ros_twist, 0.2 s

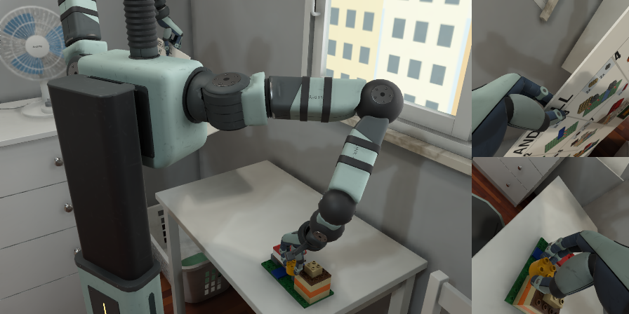R 110 -357 121, 1 1 -100, 53 85 1, 24, tips 13 20 104, 20 56 105, 5 58 105, -8 35 47. L 474 303 488, -22 15 -96, -79 55 27, 0, tips 14 -33 104, 21 -43 106, 7 -43 104, -9 -36 47. Base. Camera -627 -690 792, 75 50 -43, 55 -84 -1

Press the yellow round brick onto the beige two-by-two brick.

right_twist: {linear: {x: 0.173, y: -0.073, z: 0.007}, angular: {x: -0.04, y: -0.02, z: 0.22}}
right_gripper: {position: 0.009}
right_thumb: {thumb_x: 0.000, thumb_y: 0.000, thumb_z: 0.000}
right_index: {index_x: 0.000, index_y: 0.000, index_z: 0.000}
right_middle: {middle_x: 0.000, middle_y: 0.000, middle_z: 0.000}
right_ring: {ring_x: 0.000, ring_y: 0.000, ring_z: 0.000}
left_twist: {linear: {x: -0.001, y: 0.002, z: 0.000}, angular: {x: 0.00, y: 0.00, z: 0.00}}
left_gripper: {position: 0.000}
left_thumb: {thumb_x: 0.000, thumb_y: 0.000, thumb_z: 0.000}
left_index: {index_x: 0.000, index_y: 0.000, index_z: 0.000}
left_middle: {middle_x: 0.000, middle_y: 0.000, middle_z: 0.000}
left_ring: {ring_x: 0.000, ring_y: 0.000, ring_z: 0.000}
cmd_vel: {linear: {x: 0.000, y: 0.000}, angular: {z: 0.00}}
